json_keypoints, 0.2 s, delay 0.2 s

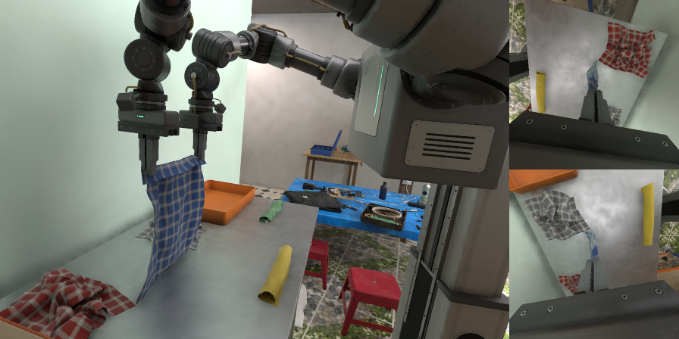R 542 -80 314, 0 0 -100, -99 14 0, 2. L 571 132 315, 0 0 -100, 99 -14 1, 2. Base. Camera 275 643 452, 14 -97 -21, -98 -16 8
{"right": {"points": [541.1, -80.1, 433.8, 552.7, -81.8, 313.8, 530.5, -78.7, 313.7]}, "left": {"points": [570.6, 132.5, 435.1, 582.3, 130.7, 315.2, 560.0, 133.8, 315.1]}, "base": [0.0, 0.0, 0.000]}

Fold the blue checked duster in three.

{"right": {"points": [537.8, -81.7, 457.3, 548.0, -83.2, 337.3, 528.2, -80.4, 337.2]}, "left": {"points": [567.3, 135.5, 457.7, 577.8, 133.8, 337.7, 558.0, 136.7, 337.6]}}
